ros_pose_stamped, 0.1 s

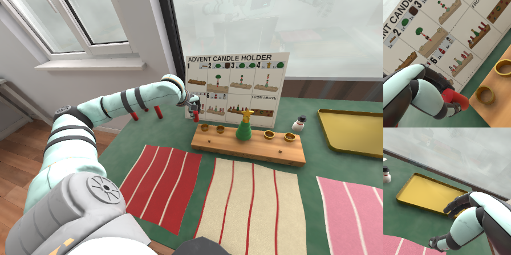R 611 -276 167, -1 34 -94, 100 3 0, 49, tips 13 8 105, 18 70 105, 3 70 105. L 513 382 112, 1 0 -100, -98 -21 -1, 20, tips 12 -20 104, 18 -52 106, 3 -52 105. Base. Head 40 36. Camera 184 57 511, 46 52 -72, 62 -77 -15
right_pose: {position: {x: 0.6112, y: -0.2760, z: 0.1675}, orientation: {x: -0.687, y: -0.705, z: -0.121, w: 0.124}}
right_gripper: {position: 0.0495}
right_thumb: {thumb_x: 0.0125, thumb_y: 0.0083, thumb_z: 0.1045}
right_index: {index_x: 0.0178, index_y: 0.0705, index_z: 0.1055}
right_middle: {middle_x: 0.0034, middle_y: 0.0703, middle_z: 0.1052}
left_pose: {position: {x: 0.5134, y: 0.3820, z: 0.1120}, orientation: {x: -0.776, y: 0.630, z: -0.004, w: 0.002}}
left_gripper: {position: 0.0195}
left_thumb: {thumb_x: 0.0122, thumb_y: -0.0199, thumb_z: 0.1043}
left_index: {index_x: 0.0180, index_y: -0.0521, index_z: 0.1056}
left_middle: {middle_x: 0.0031, middle_y: -0.0519, middle_z: 0.1053}
base: {forward: 0.0000, left: 0.0000, turn_left: 0.000}
head: {pan: 0.698, tilt: 0.628}

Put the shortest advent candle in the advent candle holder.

right_pose: {position: {x: 0.6112, y: -0.2759, z: 0.1677}, orientation: {x: -0.687, y: -0.705, z: -0.122, w: 0.124}}
right_gripper: {position: 0.0498}
right_thumb: {thumb_x: 0.0126, thumb_y: 0.0078, thumb_z: 0.1045}
right_index: {index_x: 0.0178, index_y: 0.0701, index_z: 0.1055}
right_middle: {middle_x: 0.0034, middle_y: 0.0697, middle_z: 0.1052}
left_pose: {position: {x: 0.5165, y: 0.3584, z: 0.1114}, orientation: {x: -0.757, y: 0.653, z: -0.008, w: 0.000}}
left_gripper: {position: 0.0048}
left_thumb: {thumb_x: 0.0135, thumb_y: -0.0310, thumb_z: 0.1019}
left_index: {index_x: 0.0173, index_y: -0.0434, index_z: 0.1027}
left_middle: {middle_x: 0.0033, middle_y: -0.0491, middle_z: 0.1043}
base: {forward: 0.0001, left: 0.0001, turn_left: 0.000}
